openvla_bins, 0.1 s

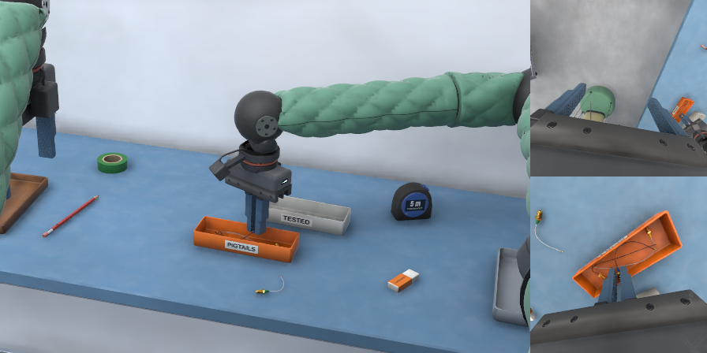R -15 87 1564, -4 89 45, -78 -30 54, 8. L -298 -11 1098, -4 89 44, 24 -42 87, 110. Camera 819, 4 -89 -45

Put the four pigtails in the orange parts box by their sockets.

128 131 129 128 128 128 12 128 128 128 128 128 128 255
